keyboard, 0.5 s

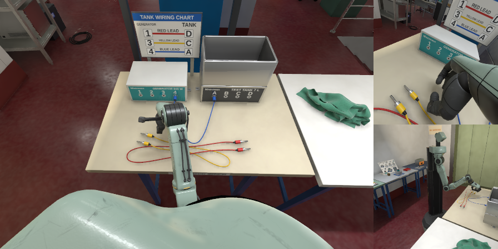R -123 671 475, -25 97 -3, -6 1 100, 13, tips 22 34 129, 23 79 130, 8 52 89, -13 48 80. Base. Head 39 55. Camera 741, 0 81 58, 100 0 0

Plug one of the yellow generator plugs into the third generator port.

> a15 f23 s31 i2 e18 j13
